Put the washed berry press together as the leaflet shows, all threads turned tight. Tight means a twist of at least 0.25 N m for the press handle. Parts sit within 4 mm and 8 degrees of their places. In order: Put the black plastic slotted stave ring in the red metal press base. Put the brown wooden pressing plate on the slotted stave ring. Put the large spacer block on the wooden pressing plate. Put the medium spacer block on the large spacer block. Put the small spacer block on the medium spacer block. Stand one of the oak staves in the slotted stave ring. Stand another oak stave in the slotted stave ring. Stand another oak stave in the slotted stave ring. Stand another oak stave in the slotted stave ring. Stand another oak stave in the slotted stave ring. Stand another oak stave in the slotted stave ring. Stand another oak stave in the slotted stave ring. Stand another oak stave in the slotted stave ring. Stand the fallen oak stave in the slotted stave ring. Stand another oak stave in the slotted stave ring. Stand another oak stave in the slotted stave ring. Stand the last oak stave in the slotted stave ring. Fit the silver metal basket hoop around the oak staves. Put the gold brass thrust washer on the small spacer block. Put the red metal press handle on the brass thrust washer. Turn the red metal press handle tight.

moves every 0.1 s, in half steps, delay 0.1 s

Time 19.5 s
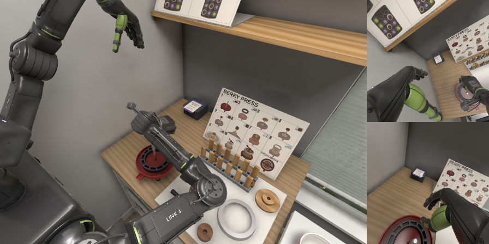C544 R479650388484596522572496569025t515527624i524567626m506566625r490540566l479539559e519631309 L457560402490597479450477416096t515512623i521394624m504394625r487393622l472396602e397558371

hold
R500500498
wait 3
Rt500499500i500502500
Rt499491502i499511502m499493496
Rt499477502i497525502m499482478
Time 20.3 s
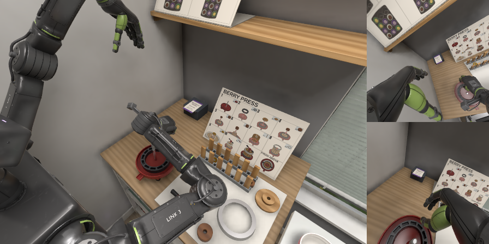C544 R479650388484596522572496569026t515526625i524569626m506566625r490540566l479539559e519631308 L457560402490597479450477416096t515512623i521394624m504394625r487393622l472396602e397558371

Rt500469499i494528499m499480463
Rt501472497i494525496m499489461
Rt501482497m501495475
Ri496507498m501498491
Rt500497499m501499495
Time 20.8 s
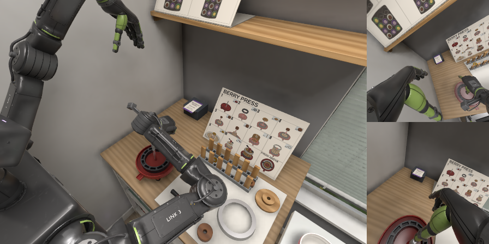C544 R479650388484596522572496569070t515489624i517605624m506544578r490540566l479539559e519631308 L457560402490597479450477416096t515512623i521394624m504394625r487393622l472396602e397558371

hold
R500478500499500504500t500516501i500489501
R504446499500502512500i500488501
R512424498499504520500t499513500i500487500
R523420498497506528500t499504500i500495500
